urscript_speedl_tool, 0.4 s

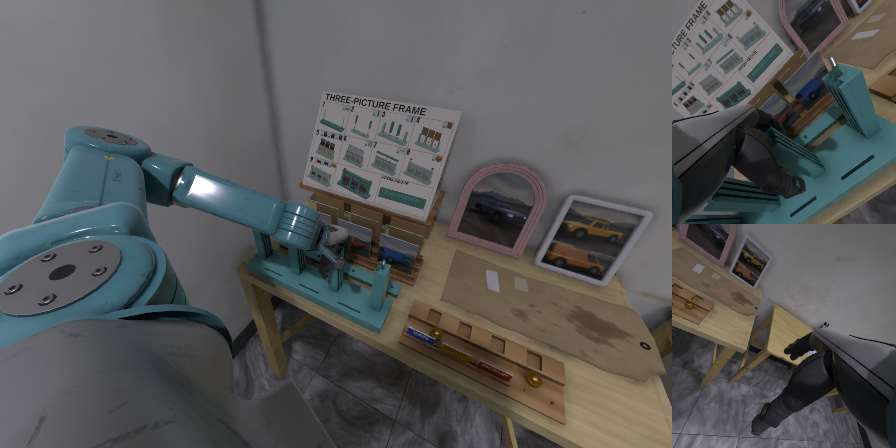R 468 322 -133, 0 100 0, 77 0 64, 96, tips 15 -12 123, 21 106 124, 4 106 125. L -2 484 442, 1 100 3, -48 3 -88, 67, tips 10 -6 124, 21 -88 125, 5 -88 125. Base. Head 51 39. Camera 604, 0 63 77, 100 0 0

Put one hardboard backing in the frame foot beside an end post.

speedl(in_tool([0.000, 0.000, 0.000, 0.00, 0.00, 0.00]), a=5) # right
rq_move(0) # right
set_thumb([0.000, 0.000, 0.000]) # right
set_index([0.000, 0.000, 0.000]) # right
set_middle([0.000, 0.000, 0.000]) # right
speedl(in_tool([0.008, -0.023, -0.168, 0.00, 0.00, 0.00]), a=5) # left
rq_move(157) # left
set_thumb([0.011, -0.039, 0.000]) # left
set_index([-0.001, 0.043, 0.000]) # left
set_middle([-0.003, 0.043, 0.000]) # left
set_base([0.000, 0.000, 0.000])
set_head([0.00, 0.00])
